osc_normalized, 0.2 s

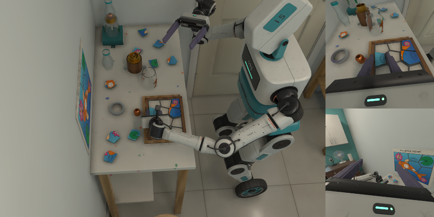R 451 -116 1237, 68 73 -7, 69 -66 -31, 128. L 574 -45 834, -6 -79 -62, -100 8 0, 47. Base. Camera 737 962 2433, -11 -53 -84, -98 18 2

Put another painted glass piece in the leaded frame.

[0.000, 0.000, 0.000, 0.000, 0.000, 0.000, -1.00, 0.004, 0.003, 0.103, -0.001, -0.001, 0.027, 0.18, 0.000, 0.000, 0.000]
